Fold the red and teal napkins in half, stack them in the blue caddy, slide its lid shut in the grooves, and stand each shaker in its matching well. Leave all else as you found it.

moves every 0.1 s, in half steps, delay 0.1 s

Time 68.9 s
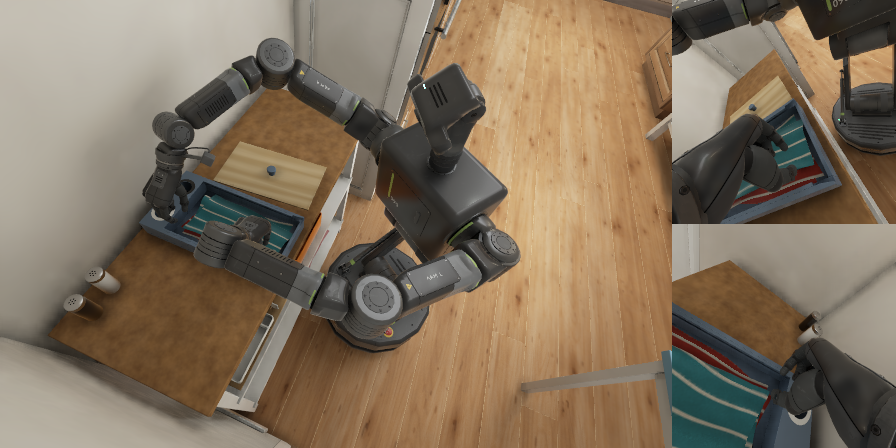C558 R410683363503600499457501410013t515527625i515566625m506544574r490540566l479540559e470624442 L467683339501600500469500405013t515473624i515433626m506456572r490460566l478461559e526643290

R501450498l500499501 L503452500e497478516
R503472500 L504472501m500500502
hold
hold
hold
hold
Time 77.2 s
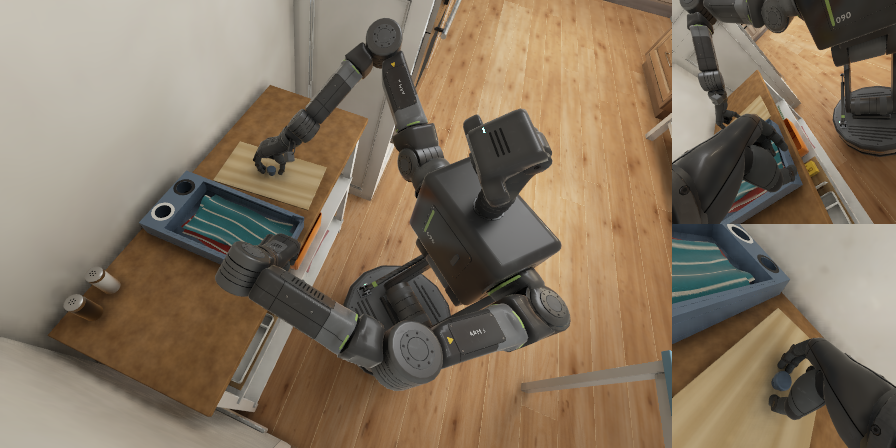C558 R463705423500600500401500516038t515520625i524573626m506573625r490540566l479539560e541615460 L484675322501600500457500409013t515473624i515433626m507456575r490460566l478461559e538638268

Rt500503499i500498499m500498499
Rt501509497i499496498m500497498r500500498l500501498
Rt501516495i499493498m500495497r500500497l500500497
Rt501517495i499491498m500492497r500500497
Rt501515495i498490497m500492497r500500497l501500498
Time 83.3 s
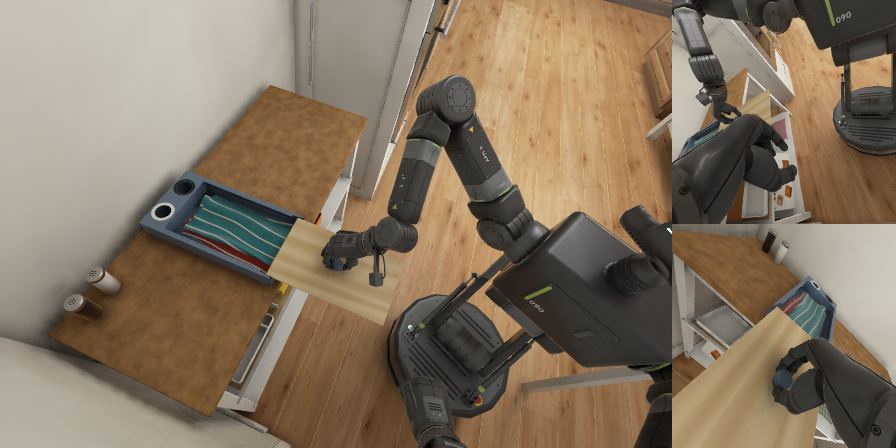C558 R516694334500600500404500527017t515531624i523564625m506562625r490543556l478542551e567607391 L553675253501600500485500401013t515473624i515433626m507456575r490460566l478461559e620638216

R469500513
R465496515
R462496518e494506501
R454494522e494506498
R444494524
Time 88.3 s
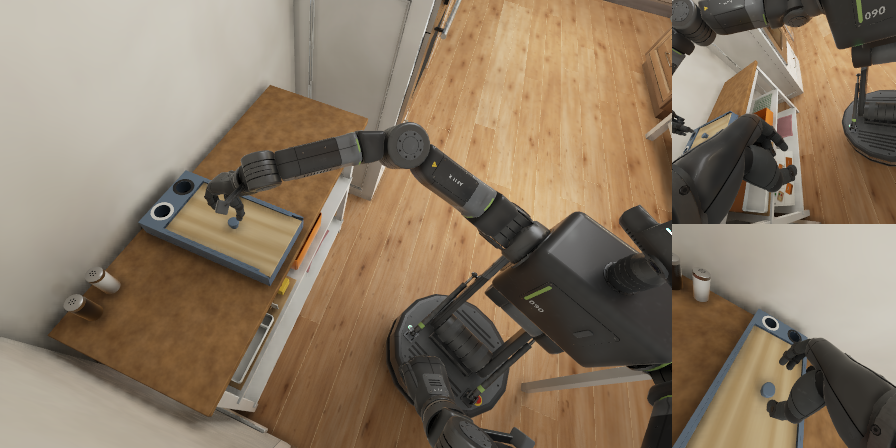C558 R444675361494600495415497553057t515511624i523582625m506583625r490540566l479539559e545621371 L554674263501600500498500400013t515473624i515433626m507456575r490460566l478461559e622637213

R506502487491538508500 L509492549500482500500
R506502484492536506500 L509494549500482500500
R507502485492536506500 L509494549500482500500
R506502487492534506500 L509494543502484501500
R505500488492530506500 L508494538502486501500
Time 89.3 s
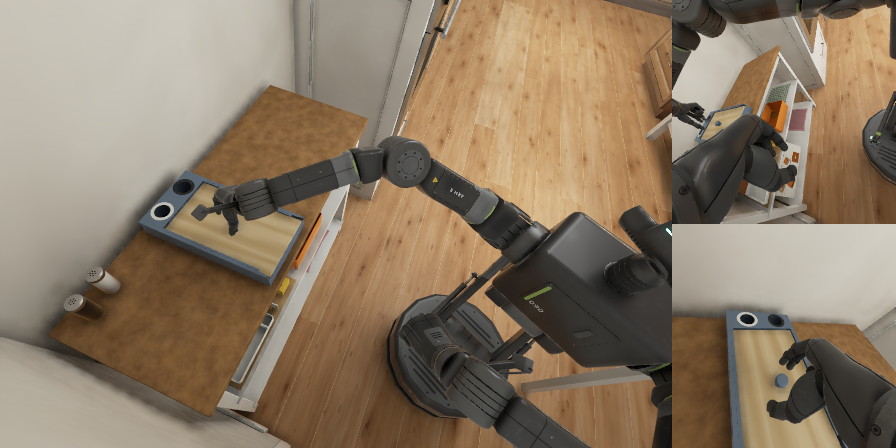C558 R444676354480597490451499587057t515511624i523582625m506583625r490540566l479539559e543620360 L557672281501600500521500402013t515473624i515433626m507456575r490460566l478461559e623631214

hold
hold
B504495503
B511486507
R500500500 B519476512
B527467516
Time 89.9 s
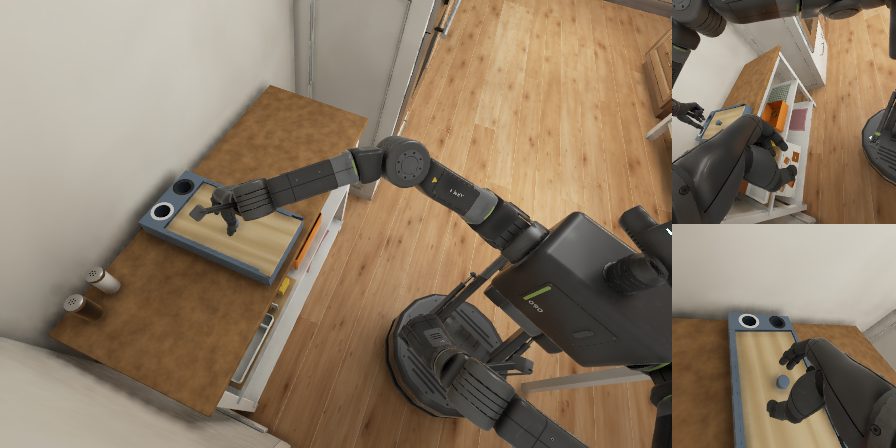C558 R442675353480597490450499586057t515511624i523582625m506583625r490540566l479539559e539620359 L556672281500600500522500402013t515473624i515433626m507456575r490460566l478461559e621631215

B533459520
B538453523
B541449526
B542449526
B543448526
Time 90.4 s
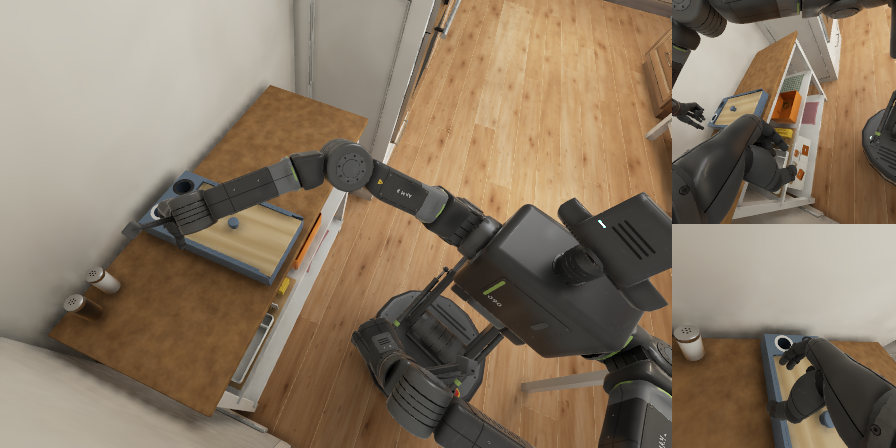C558 R411677342481598488443499582057t515511624i523582625m506583625r490540566l479539559e509620355 L530673278501600500529500404013t515473624i515433626m507456575r490460566l478461559e601631217

B541450525
B537454523
B532461520
B526468516
L510494500 B518477512
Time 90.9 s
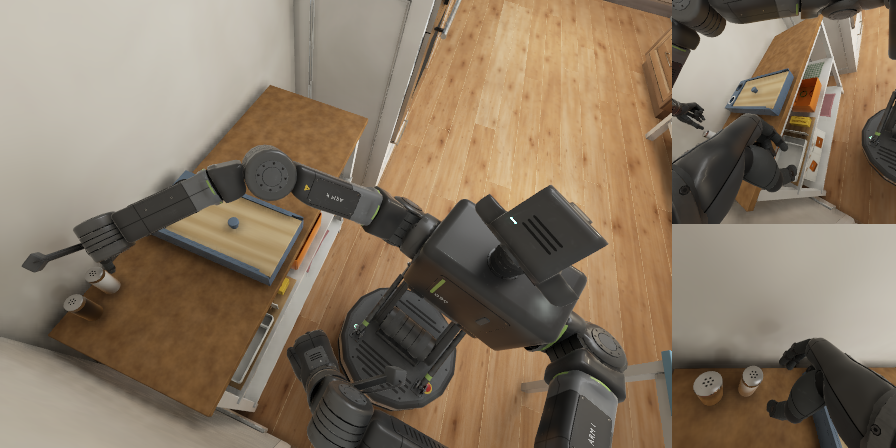C558 R377677326483598487437499577057t515511624i523582625m506583625r490540566l479539559e475619347 L501673272501600500537500407013t515473624i515433626m507456575r490460566l478461559e579631217

B510487507
hold
hold
hold
hold
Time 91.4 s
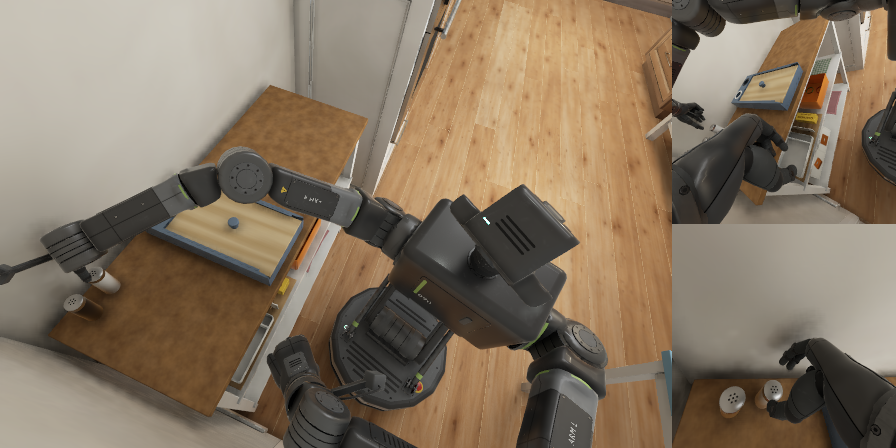C558 R370676321482597486435499576057t515511624i523582625m506583625r490540566l479539559e466619345 L495672270501600500539500408013t515473624i515433626m507456575r490460566l478461559e573631217

hold
hold
hold
hold
R507516501
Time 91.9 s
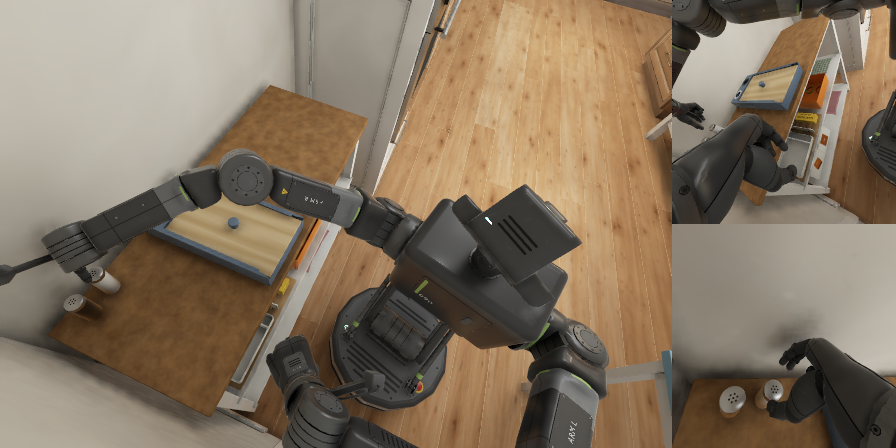C558 R370677321483598486435499576057t515511624i523582625m506583625r490540566l479539559e466620345 L495672270501600500539500408013t515473624i515433626m507456575r490460566l478461559e572631217

R507540504
R507556504500500497500
R506554502
R504546501
R504534501
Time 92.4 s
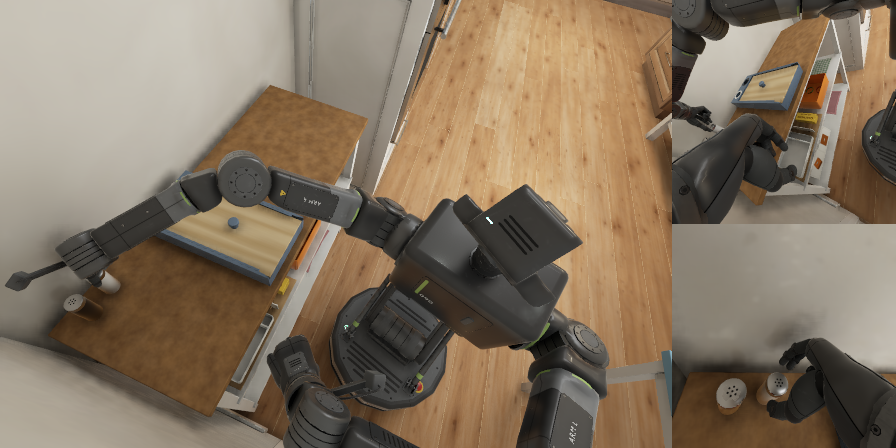C558 R371686321484598486435500576057t515511624i523582625m506583625r490540566l479539559e465622345 L495672270501600500539500408013t515473624i515433626m507456575r490460566l478461559e572631217

R504516501
hold
hold
hold
R504500501499498502500t500506500i500495500m500494500
R506504499t500512500i500489500m500489500
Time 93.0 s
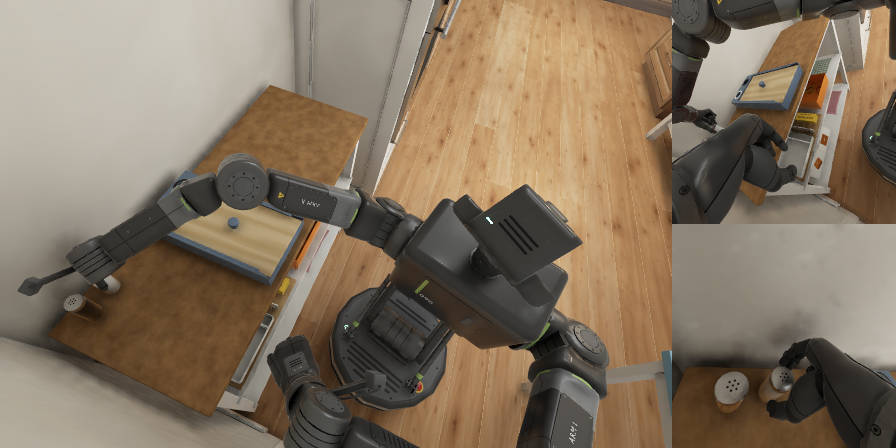C558 R371691321484598486435500576057t515511624i523582625m506583625r490540566l479539559e464624345 L495672270501600500539500408013t515473624i515433626m507456575r490460566l478461559e573631217

Rt500512500i500488500m500488500
Rt500510500i500489500m500490500
Rt500498500i500500499m500495500
Rt500504499i500497499m500499499
Rt501515496i499493498m500495497r500500498l500500498
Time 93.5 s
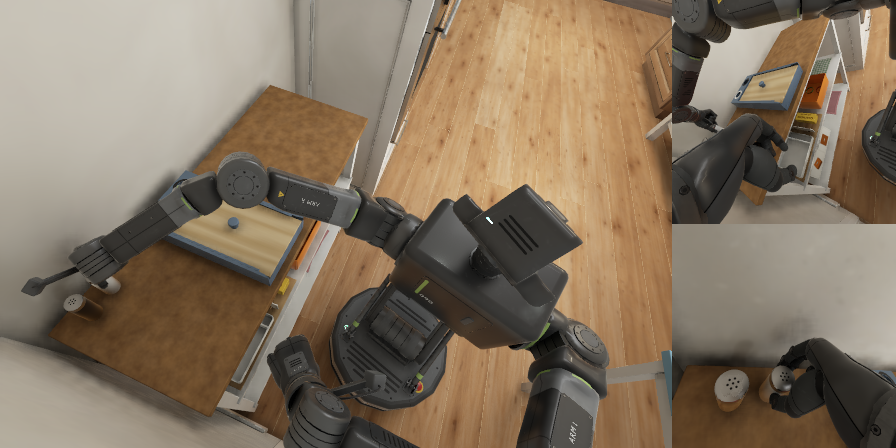C558 R371692321483597485434500575035t515520625i524571626m506570626r490540566l479539559e464624346 L495672270501600500539500408013t515473624i515433626m507456575r490460566l478461559e573631217

Rt502523494i499489498m500492497r500500497
Rr500500497l501500497
Rt502521495i499487497m499490497r500500497
Rr500500497l501500498
Rr500500497l500500498
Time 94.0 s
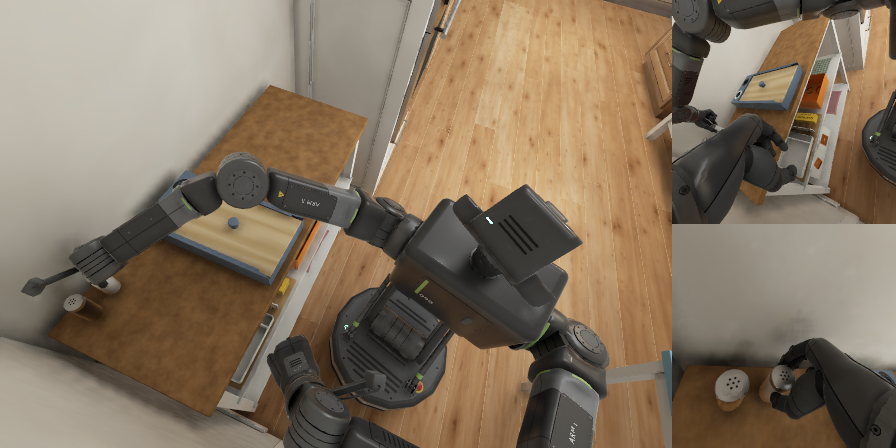C558 R371692321483598485434500575033t515523624i524571625m506570625r490540562l479539556e464624346 L495672270501600500539500408013t515473624i515433626m507456575r490460566l478461559e573631217

Rt502522494r500500497l500500498
R504492501
R504474501t502523494i498487497m500490497r500501497l500501498
R504450501t503524494
R506424502t503524493l500501498
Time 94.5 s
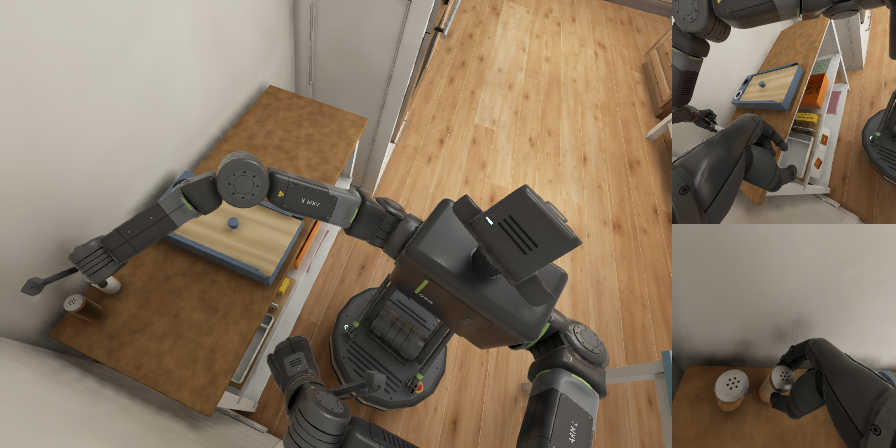C558 R371691321483598486434500575032t515523624i524570625m506569625r490540558l479540553e464623346 L495672270501600500539500408013t515473624i515433626m507456575r490460566l478461559e572631217

R509414508t503525493i498486496m500489496r499501499 L504498501
R522424533
R533444563501502498500
R543470590r500502499l500501499e530470584
R545486599e533478592
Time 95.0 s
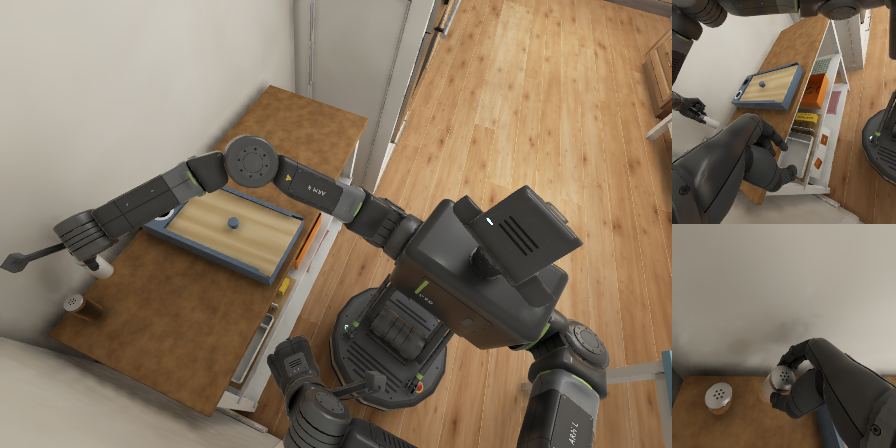C558 R374674327483598486434500575032t515523624i524570625m506569625r490542556l478541551e468616354 L495672270501600501539500408013t515473624i515433626m507456575r490460566l478461559e573631217

R548496602501502498500
R548496599
R547496598501502498500
R544498598501502498500e542504578
R539496594501502498500e540500564
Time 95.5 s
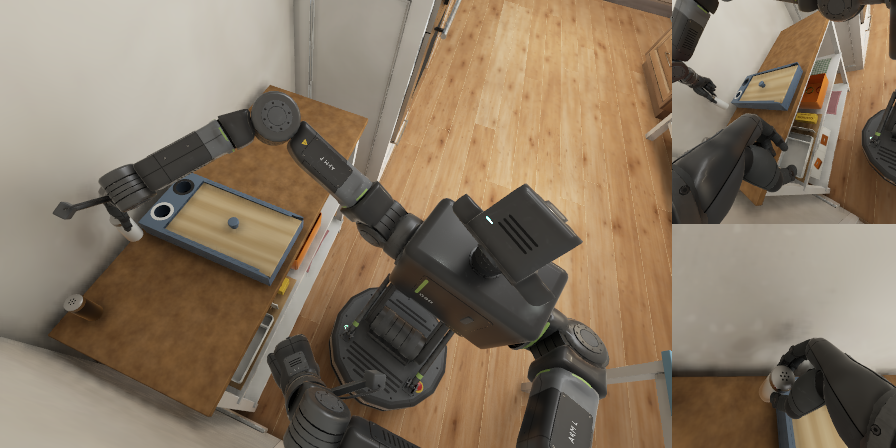C558 R385673352484598486435500576032t515523624i524570625m506569625r490543556l478542550e478613379 L495672270501600501539500408013t515473624i515433626m507456575r490460566l478461559e572631217

R534496588501502498500
R527496568
R519502546501502498500
R509500523
R506498508
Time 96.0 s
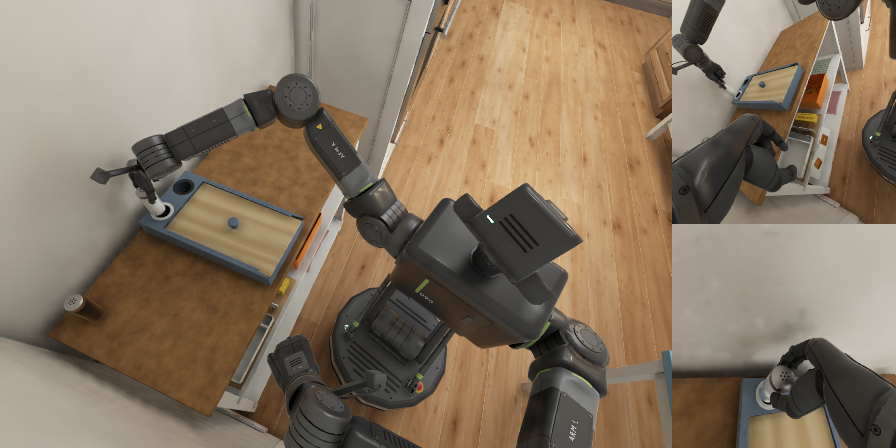C558 R392674371485598487436501577032t515523624i524570625m506569625r490543556l478542550e487613391 L495672270501600500539500408013t515473624i515433626m507456575r490460566l478461559e573631217

hold
R503494500502500501500
hold
hold
R507508501497502503500
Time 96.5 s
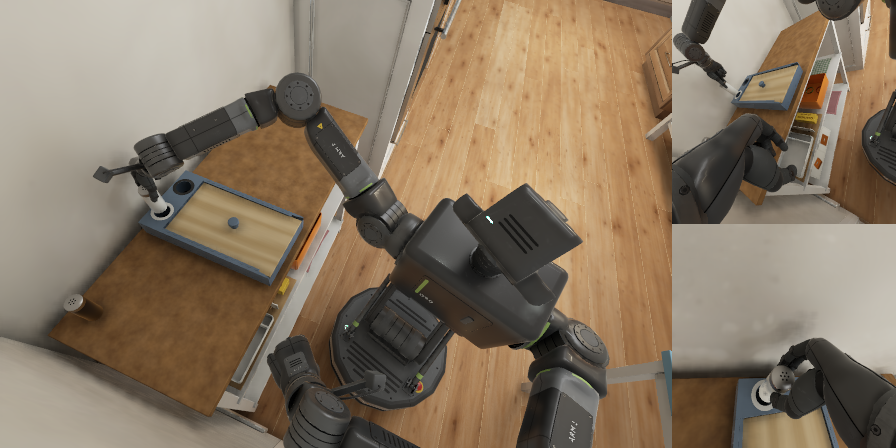C558 R392674372485598488436500577032t515523624i524570625m506569625r490543556l478542550e488613392 L495672270501600500539500408013t515473624i515433626m507456575r490460566l478461559e572631217

R509520502498502506500
R507526501
R504524501
R503526500
R503528500
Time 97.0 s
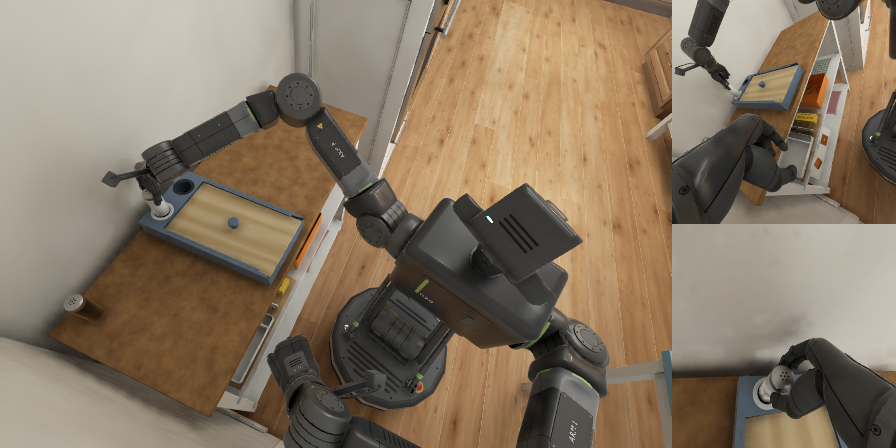C558 R393679373482598487437499578032t515523624i524570625m506569625r490543556l478542550e488614393 L495672270501600500539500408013t515473624i515433626m507456575r490460566l478461559e572631217

R503532500
R504532501
R504526501499500502500
R503516500
R503506500
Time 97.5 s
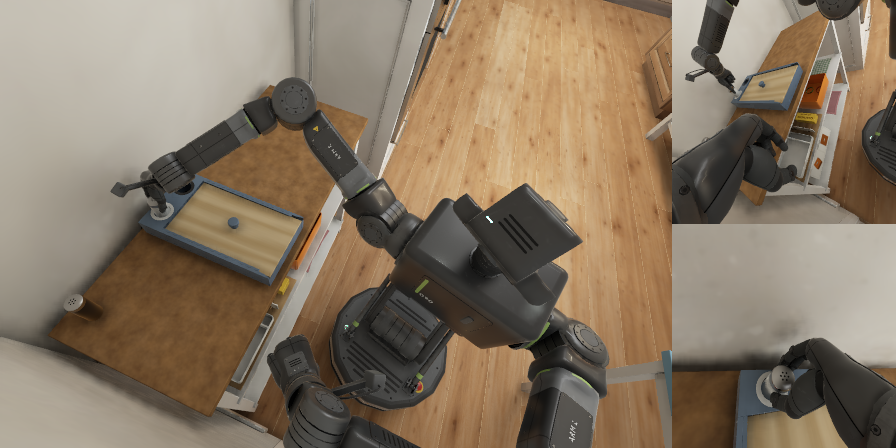C558 R393688373482598487437499578032t515523624i524570625m506569625r490543556l478542550e486617393 L495672270501600500539500408013t515473624i515433626m507456575r490460566l478461559e572631217

hold
hold
R503498500t503519495i498489497m500492497
Rt501506499i499496499m500497499
Rt500499500i500501500m500501500
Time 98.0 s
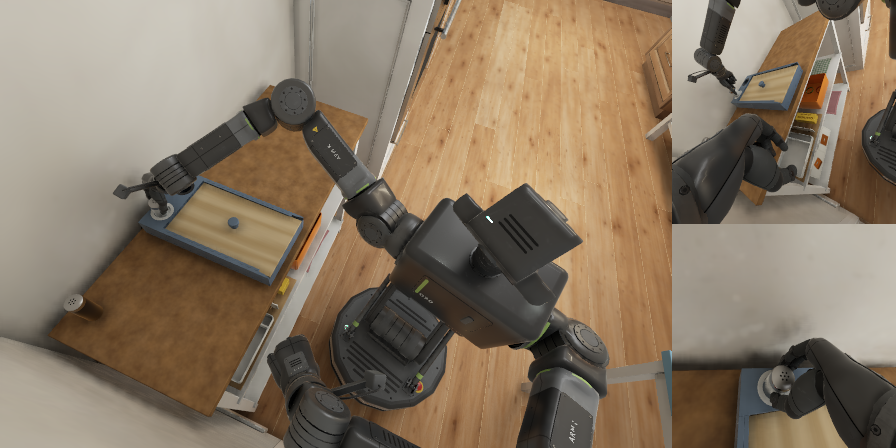C558 R393689372482597486437499578033t516522624i524570625m506569625r490543556l478542550e486617393 L495672270501600500539500408013t515473624i515433626m507456575r490460566l478461559e572631217

Rt499499500i500501500m500501500
Rt499499500i500502500m500502500
Rt500498500i500502500m500502500
R504496501t500495500i500505500m500506500r500499501l500499501
Rt500491500i500509500m500510500r500499502l501497503
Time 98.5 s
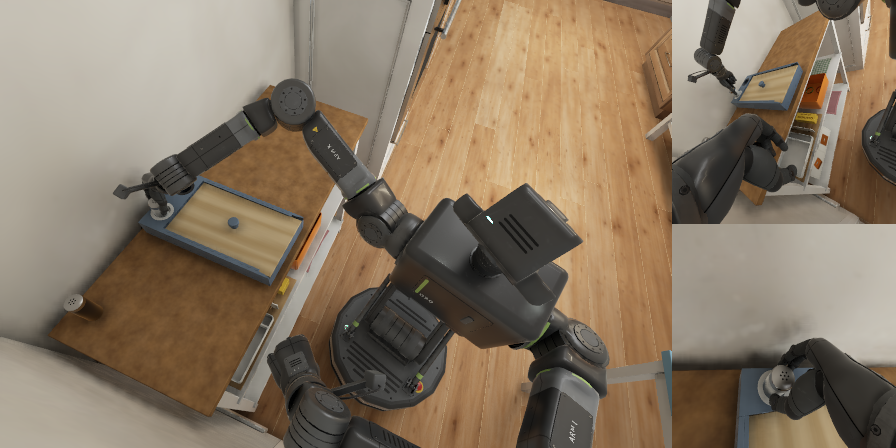C558 R393689372482597486437499578039t515519624i524574625m506572625r490543556l478542551e486617393 L495672270501600500539500408013t515473624i515433626m507456575r490460566l478461559e572631217

Rm500509500r500498506l500499504
Rr500499504l500499503
Rr500497504l501499505
Rr500499505l501499504
R503494500l501500504
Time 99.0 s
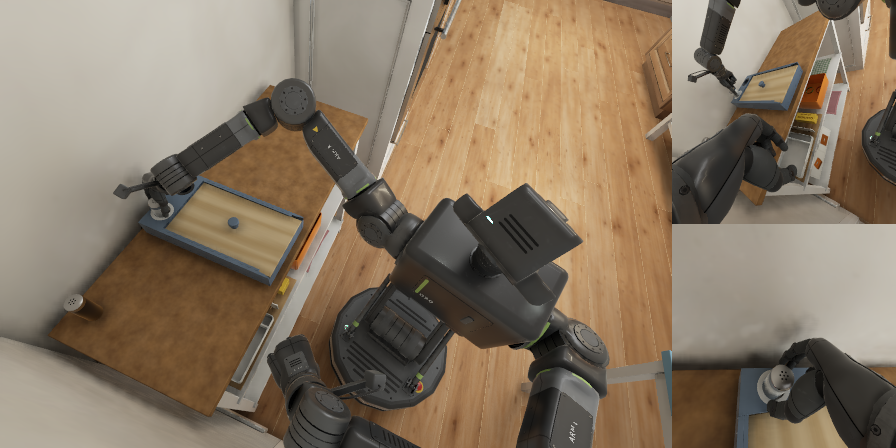C558 R393689373482597486437499578056t515511624i524582625m506582625r490540562l479539557e486617394 L495672270501600500539500408013t515473624i515433626m507456575r490460566l478461559e572631217

R503474500r500501503e504490495
R503448500l500500501e509482495
R503426497e512478495
R499422489500498500500e508482494
R486434463500494500500e490492481
